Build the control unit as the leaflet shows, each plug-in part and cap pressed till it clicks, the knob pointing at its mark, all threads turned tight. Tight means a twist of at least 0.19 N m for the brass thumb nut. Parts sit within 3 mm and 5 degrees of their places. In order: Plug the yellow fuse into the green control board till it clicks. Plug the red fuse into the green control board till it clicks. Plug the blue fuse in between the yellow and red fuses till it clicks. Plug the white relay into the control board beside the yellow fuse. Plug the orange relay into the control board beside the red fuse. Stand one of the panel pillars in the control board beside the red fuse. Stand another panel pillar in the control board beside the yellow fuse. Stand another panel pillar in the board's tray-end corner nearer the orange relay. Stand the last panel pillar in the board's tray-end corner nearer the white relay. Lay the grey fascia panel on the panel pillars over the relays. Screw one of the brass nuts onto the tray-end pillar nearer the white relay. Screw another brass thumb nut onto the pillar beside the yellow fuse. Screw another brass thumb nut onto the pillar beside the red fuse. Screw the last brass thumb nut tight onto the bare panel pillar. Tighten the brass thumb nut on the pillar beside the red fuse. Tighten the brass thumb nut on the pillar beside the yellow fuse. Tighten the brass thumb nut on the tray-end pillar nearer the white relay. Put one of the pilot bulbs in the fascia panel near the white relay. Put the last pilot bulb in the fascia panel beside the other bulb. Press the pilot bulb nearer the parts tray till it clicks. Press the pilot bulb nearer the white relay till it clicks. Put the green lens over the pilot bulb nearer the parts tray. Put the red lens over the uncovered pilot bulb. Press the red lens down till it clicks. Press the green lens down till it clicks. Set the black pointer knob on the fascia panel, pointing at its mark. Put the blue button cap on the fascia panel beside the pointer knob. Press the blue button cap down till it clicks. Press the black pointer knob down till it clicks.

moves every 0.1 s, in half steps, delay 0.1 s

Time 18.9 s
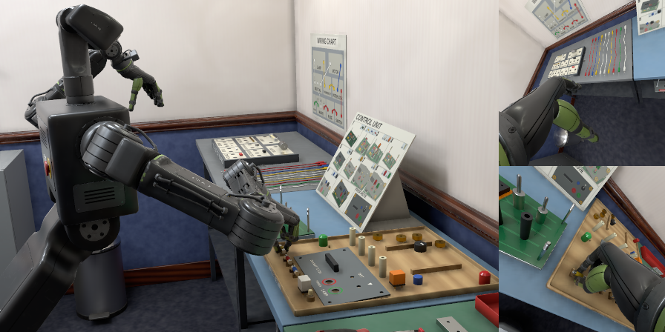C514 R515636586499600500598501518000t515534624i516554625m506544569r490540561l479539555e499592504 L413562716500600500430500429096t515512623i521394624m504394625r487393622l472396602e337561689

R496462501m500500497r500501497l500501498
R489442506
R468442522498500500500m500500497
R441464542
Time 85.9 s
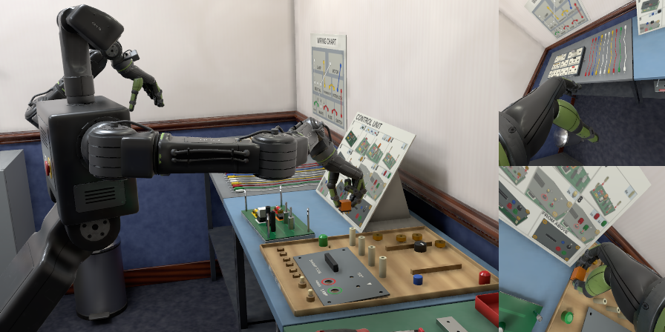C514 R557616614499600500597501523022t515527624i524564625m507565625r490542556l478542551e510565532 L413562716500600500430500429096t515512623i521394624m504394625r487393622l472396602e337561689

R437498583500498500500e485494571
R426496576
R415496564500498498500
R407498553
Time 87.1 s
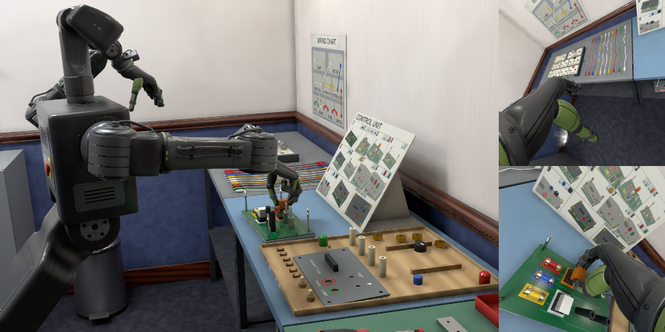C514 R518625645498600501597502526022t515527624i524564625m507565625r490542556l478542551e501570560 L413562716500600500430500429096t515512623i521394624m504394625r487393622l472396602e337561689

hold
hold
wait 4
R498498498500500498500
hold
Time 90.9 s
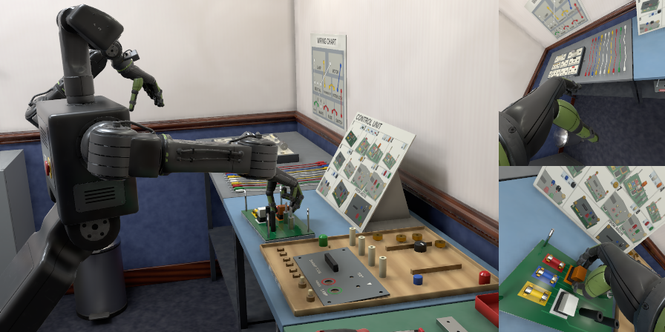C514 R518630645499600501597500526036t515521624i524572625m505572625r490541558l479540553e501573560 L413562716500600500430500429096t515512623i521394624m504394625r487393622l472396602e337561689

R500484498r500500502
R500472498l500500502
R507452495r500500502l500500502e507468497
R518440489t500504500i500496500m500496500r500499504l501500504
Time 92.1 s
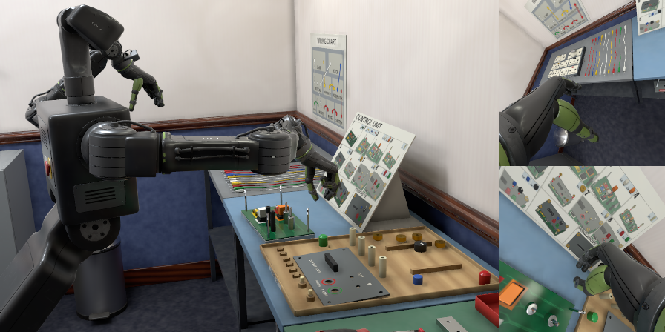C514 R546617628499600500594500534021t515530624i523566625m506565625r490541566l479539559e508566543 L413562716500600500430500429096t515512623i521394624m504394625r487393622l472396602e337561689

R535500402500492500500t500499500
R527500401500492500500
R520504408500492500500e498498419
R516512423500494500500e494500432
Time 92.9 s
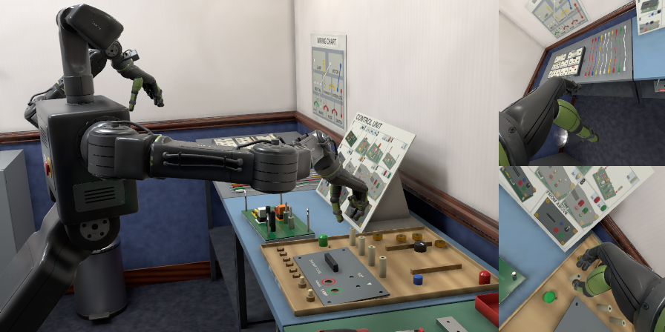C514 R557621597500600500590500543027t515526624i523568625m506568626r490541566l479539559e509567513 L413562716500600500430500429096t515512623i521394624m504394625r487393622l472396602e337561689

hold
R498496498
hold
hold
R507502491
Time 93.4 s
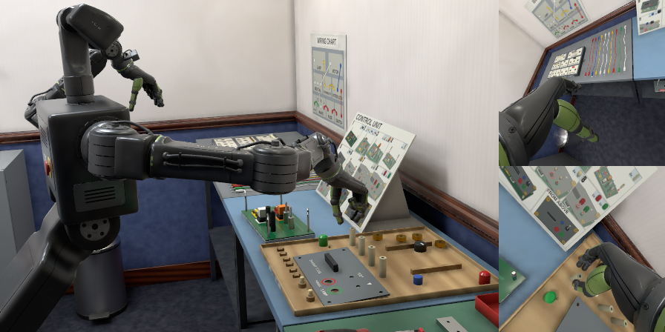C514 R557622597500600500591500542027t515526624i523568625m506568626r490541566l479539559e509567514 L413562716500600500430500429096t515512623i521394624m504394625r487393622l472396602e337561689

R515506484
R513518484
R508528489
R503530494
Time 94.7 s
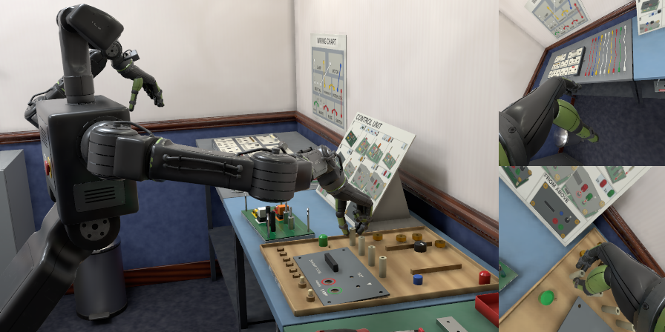C514 R560629594500600500591500542018t515531624i523564625m506563626r490541566l479539559e508571513 L413562716500600500430500429096t515512623i521394624m504394625r487393622l472396602e337561689

Rt500504500i500495500m500494500
Rt500504500i500495500m500494500
Rt499499500i500495500m500499499
Ri500495500
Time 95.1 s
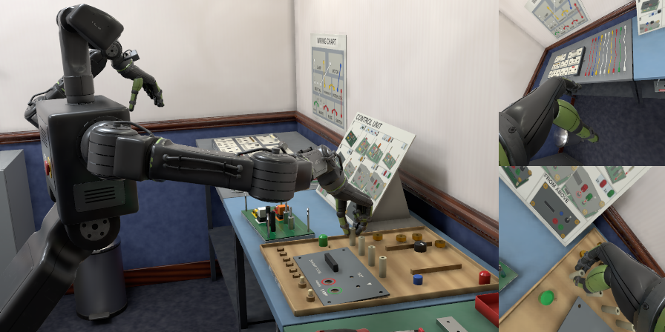C514 R560629594500600500591500542010t516533625i524558626m506557626r490541566l479539559e508571513 L413562716500600500430500429096t515512623i521394624m504394625r487393622l472396602e337561689

Rt500506498i500499499m500496498
Rt501512497i499499499m500494498r500500498l500500498
Rt501513497i499499499r500500497l501500497
Rt501511497i499497499
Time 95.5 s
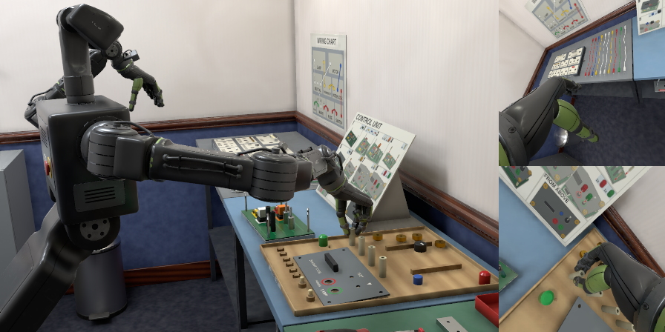C514 R560629594500600500591500542008t515533625i524556625m507557626r490541566l479539559e508571513 L413562716500600500430500429096t515512623i521394624m504394625r487393622l472396602e337561689

Rt500509498m499494498r500500497l501501497
Ri499495498r500500497
Rl500500498
Rt500509497r499500497l500500498
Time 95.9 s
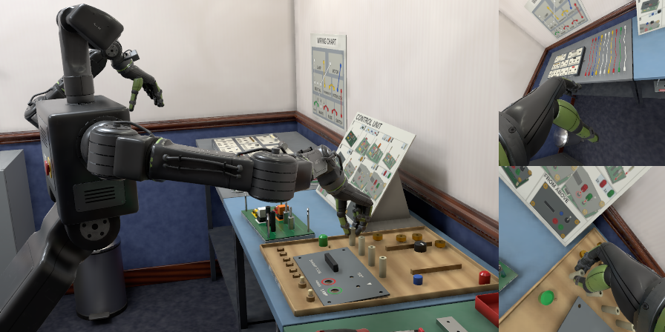C514 R560629594500600500591500542007t516534625i524557625m506557626r491541562l479540555e508571513 L413562716500600500430500429096t515512623i521394624m504394625r487393622l472396602e337561689

R500496498
R500486498
R500474498i500497499r500501498l500501498
R495454503500498500500
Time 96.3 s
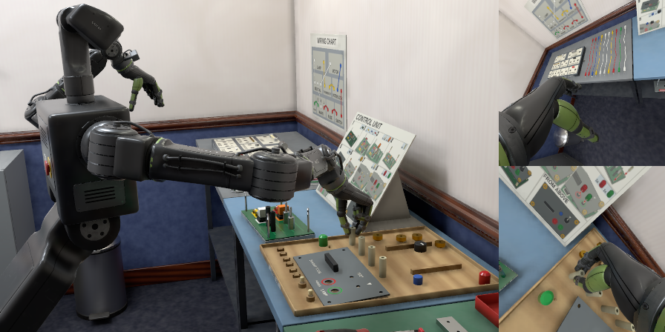C514 R560628594500600500591500542007t516534625i523556625m506556626r490540559l479540553e508570513 L413562716500600500430500429096t515512623i521394624m504394625r487393622l472396602e337561689

R489440517500496500500
R475446543500490500500r500501499l500501499e506474525
R460464567500484500500e508482544
R453476582500480500500e506486554
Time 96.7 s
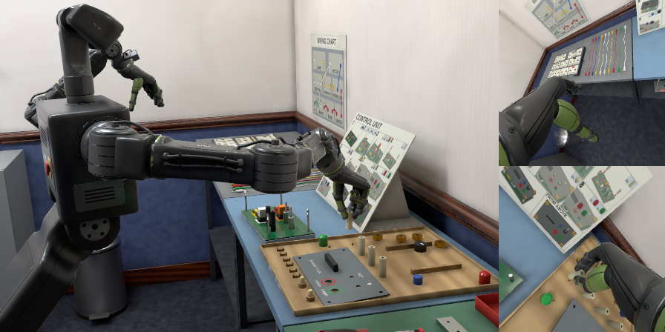C514 R559619597500600500590500544007t516534624i524556625m506556626r490541557l478541552e509566515 L413562716500600500430500429096t515512623i521394624m504394625r487393622l472396602e337561689

R451480584500480500500
R451482584500480500500
R451482584500480498500
R451482586500478498500
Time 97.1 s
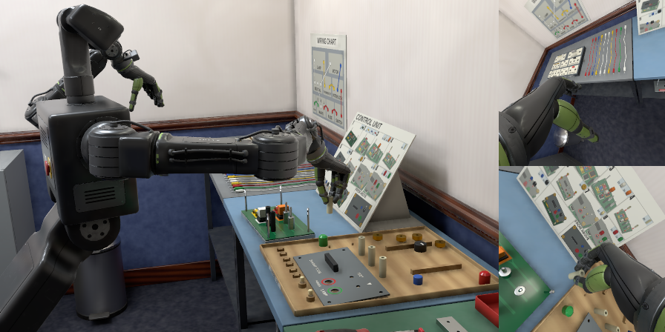C514 R547613617500600500581500558007t516534624i524556625m506556626r490542557l478542551e510564527 L413562716500600500430499429096t515512623i521394624m504394625r487393622l472396602e337561689

R451480586500478498500e491492570
R451480586502480500500e489486573
R449482585502480500500
R449484583500480498500
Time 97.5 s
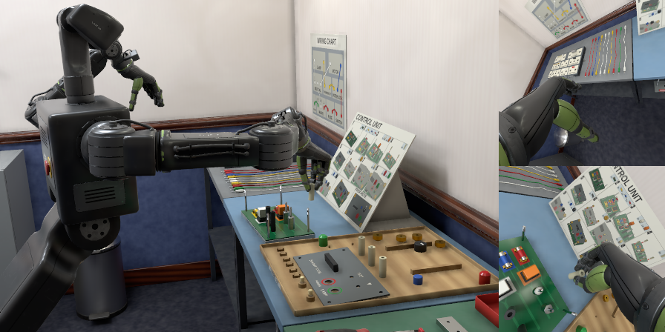C514 R537610637501600500571499570007t516534624i524556625m506556626r490542557l478542551e508562543 L413562716500600500430500429096t515512623i521394624m504394625r487393622l472396602e337561689

R451480584500480498500
R451480584500480500500
R451482584500480500500
R454488576500482498500e460488575
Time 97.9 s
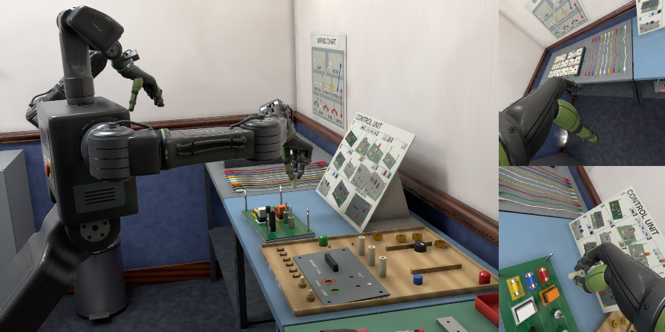C514 R526606655502600499559500580007t516534624i524556625m506556626r490542557l478542551e503561559 L413562716500600500430500429096t515512623i521394624m504394625r487393622l472396602e337561690

R460494565502484498500
R476506537502490498500
R490516513
R500512498
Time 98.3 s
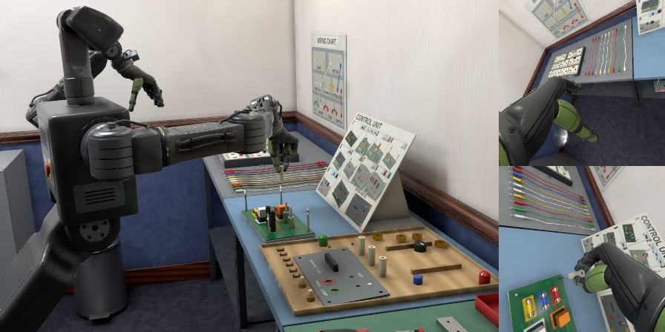C514 R518606669503600499550499587007t516534624i524556625m506556626r490542557l478542551e496560572 L413562717500600500430500429096t515512623i521394624m504394625r487393622l472396602e338562690

R501504496
hold
hold
R496498499499500496500
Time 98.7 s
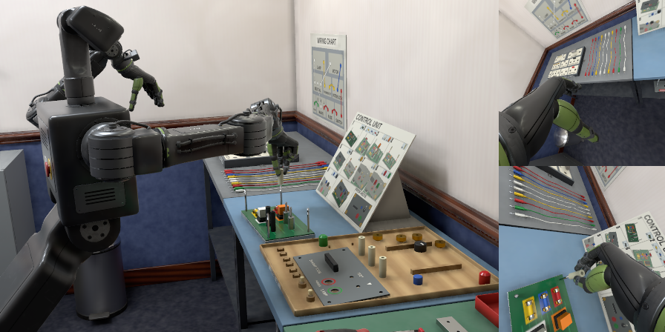C514 R518608670503600500550499587007t516534624i524556625m506556626r490542557l478542551e495562572 L413562716500600500430500429096t515512623i521394624m504394625r487393622l472396602e338562690

R496498501499500492500
R496500499
R498504498501500496500i499496499r500501499
R501508496
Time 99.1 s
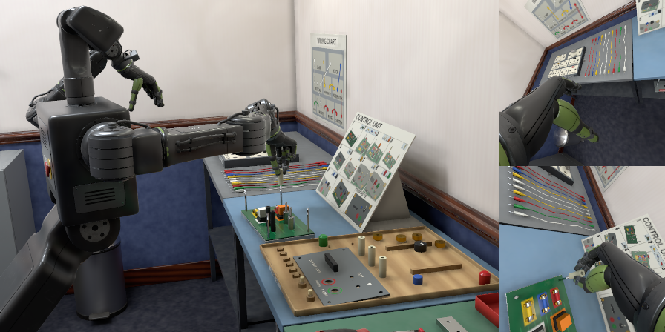C514 R517608670506600499550497587007t516534624i524556625m506556626r490542557l478542551e495561572 L413562716500600500430500429096t515512623i521394624m504394625r487393622l472396602e338562690

R499510496500500500500
R498510498
R498508498
hold
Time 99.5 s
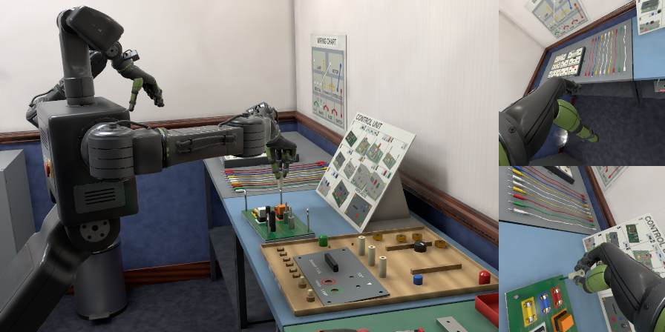C514 R518611670507600499550497587007t516534624i524556625m506556626r490543556l478542551e495563572 L413562716500600500430500429096t515512623i521394624m504394625r487393622l472396602e338562690

hold
R500498498
hold
hold
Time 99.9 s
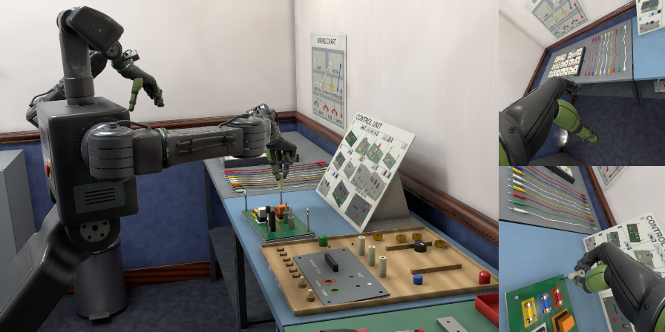C514 R518611670507600499550497587007t516534624i524556625m506556626r490543556l478542551e495563572 L413562716500600500430500429096t515512623i521394624m504394625r487393622l472396602e338562690

R498506498
R498516498
R498530498
R498542498
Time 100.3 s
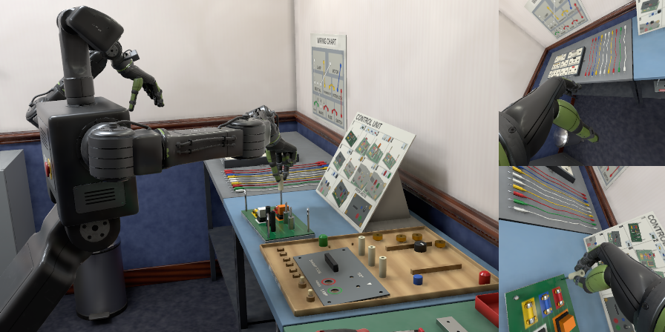C514 R518613670507600499550497587007t516534624i524556625m506556626r490543556l478542551e495564572 L413562716500600500430500429096t515512623i521394624m504394625r487393622l472396602e338562690

R498548498
R498546500
R498534500
R498522500t499507498i499497499m500496499
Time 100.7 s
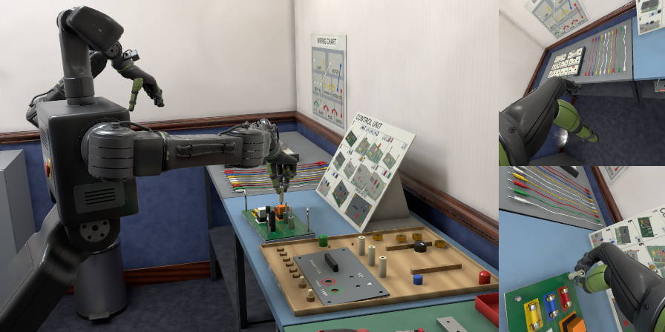C514 R518623670507600499550497587007t516534625i524556625m506556626r490543556l478542551e494570573 L413562716500600500430500429096t515512623i521394624m504394625r487393622l472396602e338562690

Rt500503500i500499500m500499500
R498502498t500499500i500502500m500501500
Rt501497500i500504500m500504500
Rt501496499i500506500m500506499
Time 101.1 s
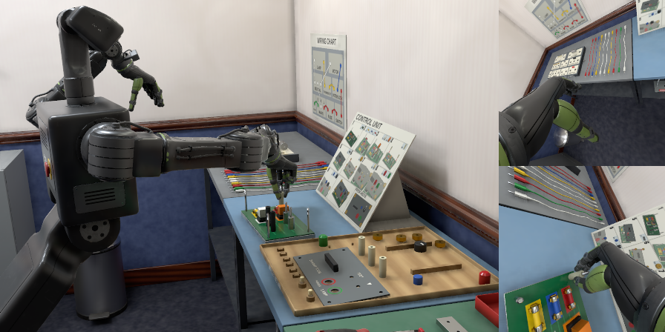C514 R518626671507600499550497587009t515533625i524556625m506557626r490543556l478542551e493572573 L413562716500600500430500429096t515512623i521394624m504394625r487393622l472396602e338562690

Rt500492499i500509500m500512499r500499502l501498502
Rt500495500m500508499r500498506l500499503
Rt499498500m500504500r500499504l501498506
Rt500501500r500499503l500500504
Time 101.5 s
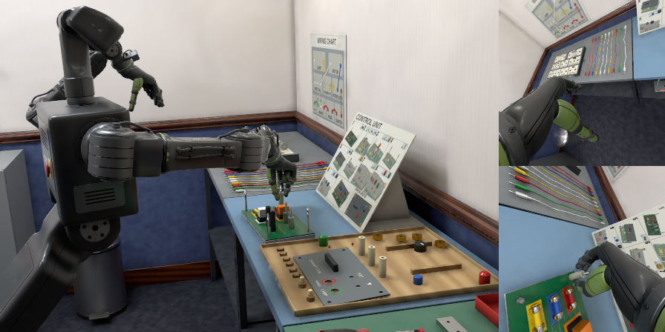C514 R517627671507600499550497587025t515526624i524565625m506567625r490542558l478540553e493572573 L413562716500600500430499429096t515512623i521394624m504394625r487393622l472396602e338562690

Rr500500502l500500502
Rt500501500l500500502
Rr500500502
Rr500500502
R498494498r500500502l500500501
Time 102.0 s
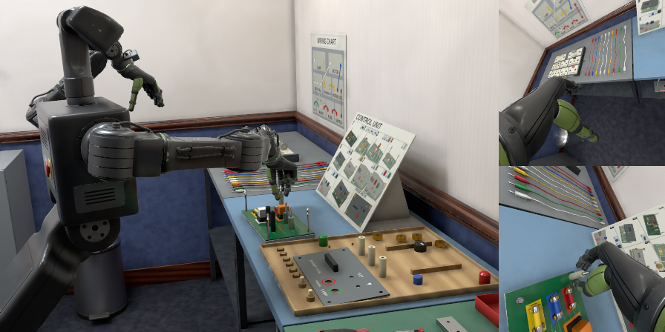C514 R518627671507600499550497587024t515527624i524566625m506567626r490541563l478540558e493572573 L413562716500600500430500429096t515512623i521394624m504394625r487393622l472396602e338562690

R498484498r500500502l500500501
R501470496
R501448494r500499501e506466501
R504432488r500499501l501499501
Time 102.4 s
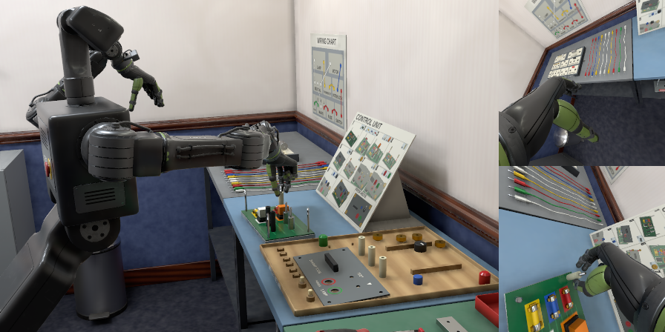C514 R518623670507600499550497587024t515527624i524566625m506567626r490541565l478540559e494570573 L413562716500600500430500429096t515512623i521394624m504394625r487393622l472396602e338562690

R511428469
R522440447500502502500t500499500i500502500m500501500
R534458424
R538480409500502502500
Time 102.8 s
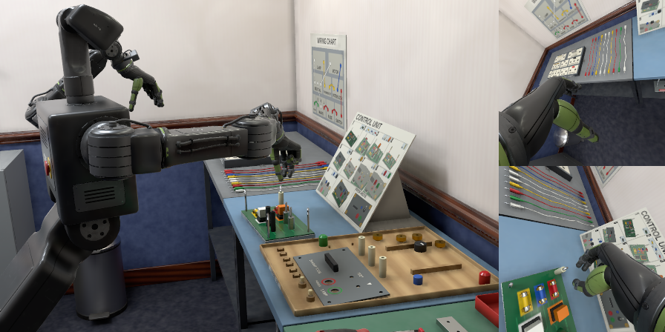C514 R521609663507600499551497586025t515527624i524567625m506567626r490540566l479539560e499562566 L413562716500600500430500429096t515512623i521394624m504394625r487393622l472396602e337561689

R543492401499502504500t500499500e538498411
R544496399499502504500e532494410
R544498399500502502500
R542498399499504504500
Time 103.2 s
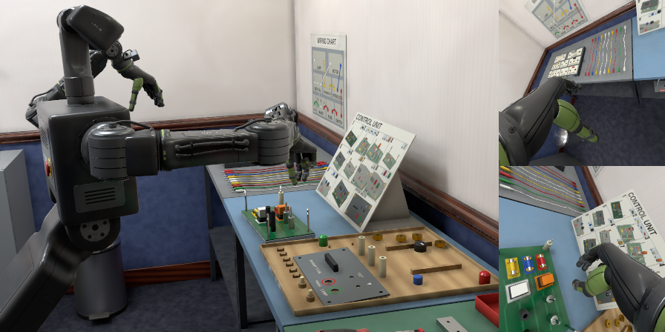C514 R531608642505600499552498585027t515526624i524568625m506568626r490540566l479539560e507561547 L413562716500600500430499429096t515512623i521394624m504394625r487393622l472396602e337561689

R542496399
R544498397501502504500
R544500399e501502415
R544500399500502502500e496498420
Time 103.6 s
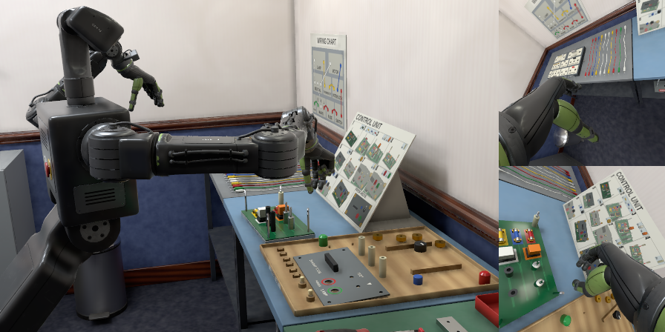C514 R540607620503600500554498584027t515526624i524568625m506568626r490540566l479539560e510563527 L413562716500600500430500429096t515512623i521394624m504394625r487393622l472396602e338562690

R544498399500504502500e492496422
R542500399499504504500
R542498399
R543500401500502502500
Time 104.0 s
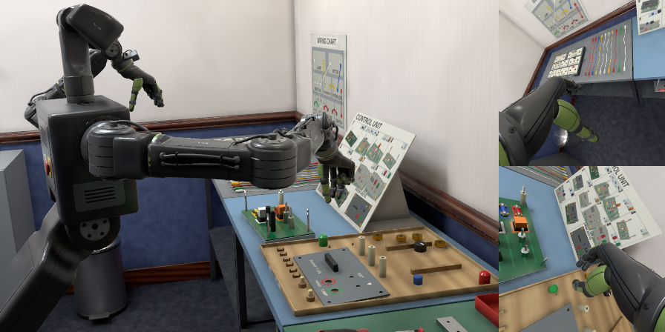C514 R549608599501600500556499583027t515526624i524568625m506568626r490540566l479539560e508563509 L413562716500600500430499429096t515512623i521394624m504394625r487393622l472396602e337561689

R540514411500502502500
R531530426500502502500
R520544450500502502500
R510552471e494512487
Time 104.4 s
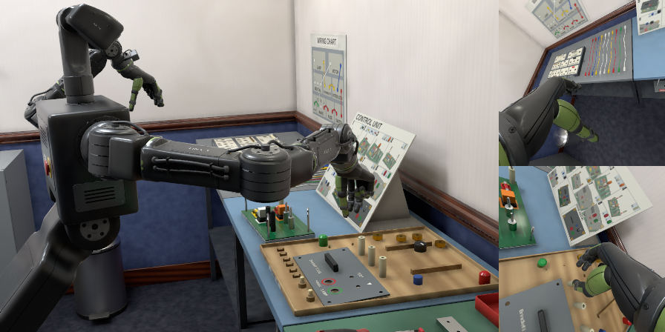C514 R557612581500600500557500582027t515526624i524568625m506568626r490540566l479539560e504565497 L413562716500600500430500429096t515512623i521394624m504394625r487393622l472396602e337561689

R504546488e497512495
R503530494e498512500
R500516498
hold
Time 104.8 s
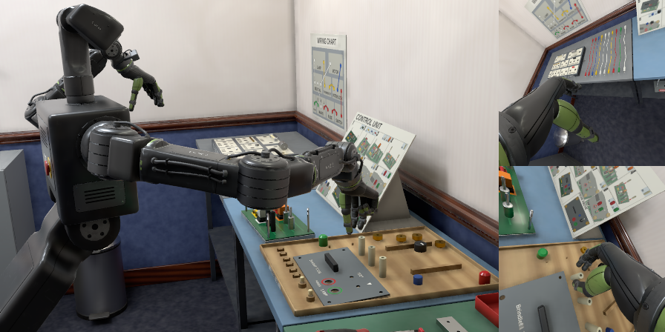C514 R558621579500600499557501582027t515526624i524568625m506568626r490540566l479539560e503568496 L413562716500600500430500429096t515512623i521394624m504394625r487393622l472396602e337561689

hold
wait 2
R506498499
R514500498
R521508497
